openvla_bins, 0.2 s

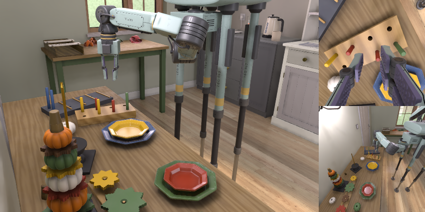R -208 -131 1141, -2 93 37, 100 4 -6, 27. Base. Camera 499, 0 -92 -38

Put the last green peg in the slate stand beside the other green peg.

158 140 123 129 128 127 58 128 128 128
